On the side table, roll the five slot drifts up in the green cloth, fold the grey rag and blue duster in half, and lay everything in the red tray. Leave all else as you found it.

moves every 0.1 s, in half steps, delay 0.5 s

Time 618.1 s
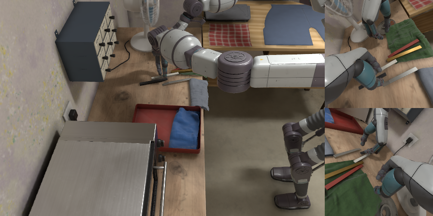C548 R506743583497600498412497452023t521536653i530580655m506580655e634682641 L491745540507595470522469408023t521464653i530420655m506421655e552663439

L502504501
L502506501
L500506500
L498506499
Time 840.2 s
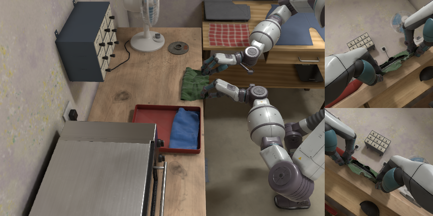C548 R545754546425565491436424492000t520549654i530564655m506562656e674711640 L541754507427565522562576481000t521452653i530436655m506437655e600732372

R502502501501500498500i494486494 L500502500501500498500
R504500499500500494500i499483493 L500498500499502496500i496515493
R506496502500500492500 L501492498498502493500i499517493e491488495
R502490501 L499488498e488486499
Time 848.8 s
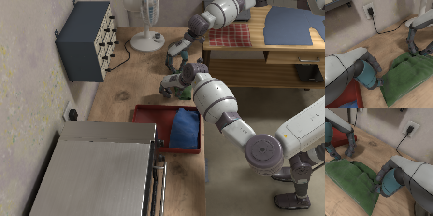C548 R508751552503598480401500488009t522545651i530574653m506576653e626693634 L502751507506598520596501470023t521464653i530421654m506421655e573704381

Rt500497501
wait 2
R499496502t500498500i500501500m500501500 L500496500t500502500i500497500m500497500
R499490502t500494501i500506501m500506501 L501492498t500506500i500494500m500494500e497488497
R499480502t500488501i500511501m500512501 L501486498t500508500i500492500m500492500
R498476501t500487501i500513501m500513500 L499482498t500507500m500494500
R492474500502500492500i500509500 L497478495499500498500
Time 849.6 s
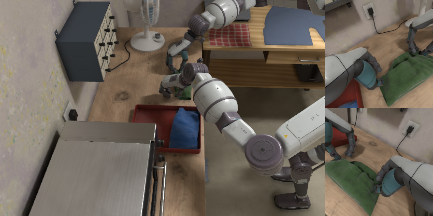C548 R508751551503598480401500488014t522541653i530576654m506575654e626693634 L502751507506598520596501471023t521464653i530421654m506421655e573704381

R485474496502498484500t500495500 L493474494500500494500
R477474492502498478500 L490476491499500489500
R475478493504498476500 L487480488498500485500
R475478491505498474500 L484478489498500483500
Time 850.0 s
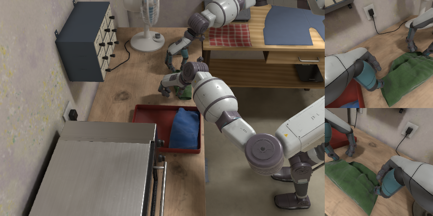C548 R508748552503598480401500488035t522531654i530586655m506586655e626692634 L502748506505598520596501470038t521471653i530413655m506413655e572701380

R477478492504498476500 L484476489499500481500
R479480492504498478500 L488480491498500483500
R483482493503498482500 L490482491499500487500
R487486494501500488500 L491486494498500491500
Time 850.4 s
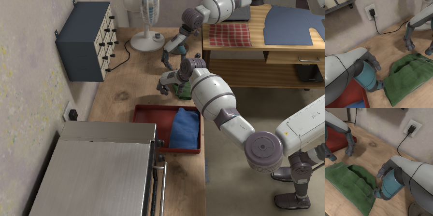C548 R505742551516597482402514487043t521526654i530590655m506590655e617689629 L500743504512597519595494471040t521472653i530412655m506412655e570698381

R490490497502500492500 L495490496498500493500
L498496499
R498498499501500498500
L500500500
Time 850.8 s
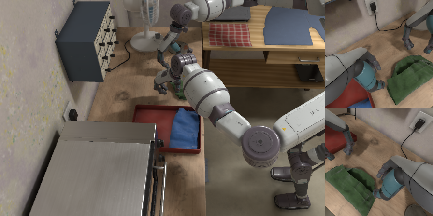C548 R501738549532593484406530486044t521526654i530590655m506590655e606687622 L498739502524595518594482471040t521472653i530412655m506412655e568694383

hold
Rt500501500i500499500m500499500 Lt500501500i500499500m500499500
R501500496502500501500 L498500499500502500500t500502500i500497500m500497500
R504500493502502499500 L499500498499504502500
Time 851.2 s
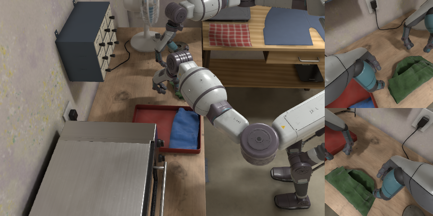C548 R500737549536592485407534486044t521526654i530590655m506590655e604686620 L497738502527595517593479471040t521472653i530412655m506412655e567693385

R506502485505502497500 L497498495499508502500
R507502481507504496500 L497498495499512502500e500492494
R509502475509504496500e484490489 L495498495499514502500
R511504474512506495500 L494500492499516502500
R512502472512506495500 L494500492499518502500
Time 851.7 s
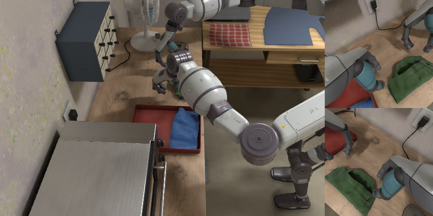C548 R500737549536592485407534486042t521526654i530590655m506589654e603686620 L497738502527595517593479470042t521473653i530411655m506411655e567693385

R512502470512506495500 L494498492501518504500
R512504470512506495500 L496498493501518504500
R512504470512506495500 L496500491499518504500
R512506472510504494500 L494498492499518504500
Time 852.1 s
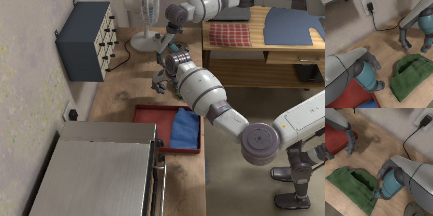C548 R502737544538592489408537491042t521527654i530589655m506589654e600684618 L496737500526596513590480462045t521474653i530409655m506409655e567692384

R511508474508504492500 L494498492499518502500
R510514478505502491500 L496498493499518502500
R512520480503500490500 L496500493499518504500e498490499
R512524485501500490500 L494498492499518504500
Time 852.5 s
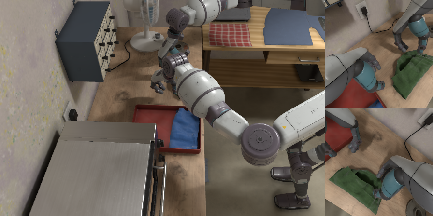C548 R505738538541591495409541499042t521527654i530589655m506589654e596684613 L495737499525596510585483450045t521474653i530409655m506409655e567692383

R511522482500500492500 L494498492499518504500
R512524485500500492500 L496500493499518502500
R516520488500500494500 L496498493499518502500
R521516493 L496498493499518504500
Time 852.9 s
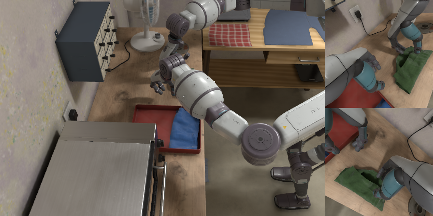C548 R507740533546589498411546503042t521527654i530589655m506589654e593685609 L494737497524597506578484439045t521474653i530409655m506409655e567691383

R526510497 L496498493499518504500
R525504499 L495498495499516502500
R521498499e507494512 L495498495499514502500
R516498500 L497500495498510501500
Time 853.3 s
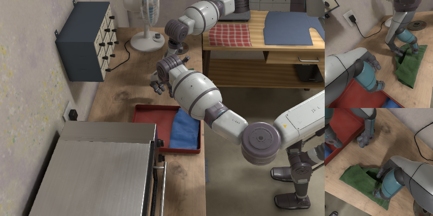C548 R510745530552585498415552503042t521527654i530589655m506589654e591687607 L493737495522597502569485429045t521474653i530409655m506409655e567690383

R511498499 L499500498498506501500
R506500500 L500498500500504500500
hold
R500500500
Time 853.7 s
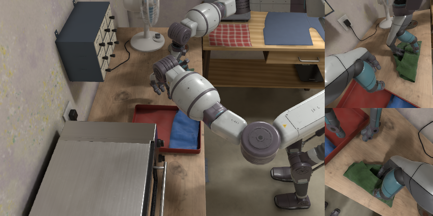C548 R515747529552585498415552503042t521527654i530589655m506589654e594688609 L492736494520598499560487421045t521474653i530409655m506409655e566690384

hold
R499502498t500502500i500498500m500498500
R493510494t500506500i500495500m500495500
R490518491501500498500i500495500m500495500
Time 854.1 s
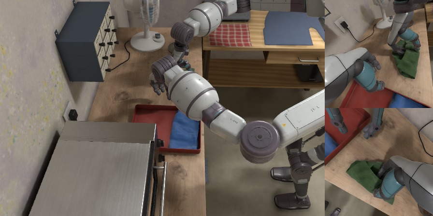C548 R517746529552585498415552503042t521527654i530589655m506589654e594687610 L491736493519598497557486419045t521474653i530409655m506409655e566689384

R489516493t500505500i500495500m500495500
R493506496t500505500i500495500m500495500
R496500499t500505500i500495500m500495500
R498498499t500505500i500495500m500495500
R498498501t500505500i500495500m500495500 L500500500
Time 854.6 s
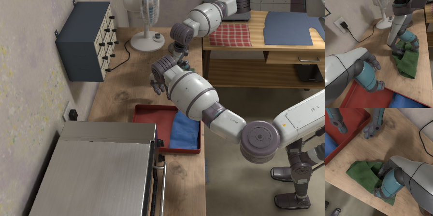C548 R516748528553585498415553503033t522531654i530585655m506585654e593688608 L491736493519598497557486419045t521474653i530409655m506409655e566689384

R496496501t500505500i500494500m500495500
R494496500t499505500i500494500m500495500
R494496500t499505500i500494500m500495500
R494496500t500505500i500494500m500495500
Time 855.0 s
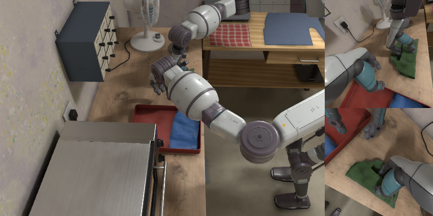C548 R515749527553585498415553503021t522537654i530579655m506579655e592688607 L491736493519598497557486419045t521474653i530409655m506409655e566689384

Rt500506500i500494500m500495500
R496496499t500506500i500494500m500495500
R494496500t500506500i500493500m500495500
Rt500506500i500493499m500495500
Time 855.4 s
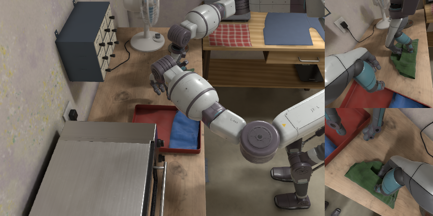C548 R514748528553585498415553503009t521543654i530572655m506573655e592688607 L491736493519598497557486419045t521474653i530409655m506409655e566689384

R498500499t500507499m500494500
Rt500508498m500498499
Rt501517494i499487495m500496497
Rt502525491i499482493m500494496
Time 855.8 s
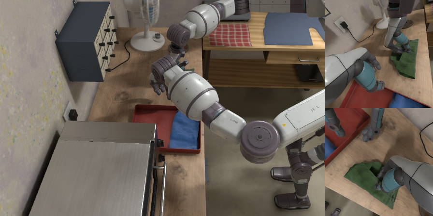C548 R513747528553585498415553503000t521548654i530567655m506567655e592688606 L491736493519598497557486419045t521474653i530409655m506409655e566689384

Rt503527490i499481492m501493496
Rt503526490
Rm501493497
hold
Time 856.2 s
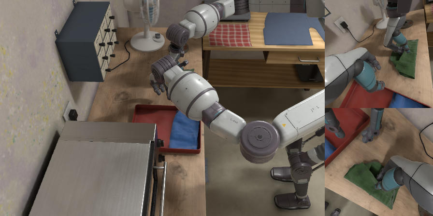C548 R513747528553585498415553503000t521549655i530566656m506563654e591688606 L491736493519598497557486419045t521474653i530409655m506409655e566689384

hold
hold
hold
R501492502498502506500
R505486504498502514500
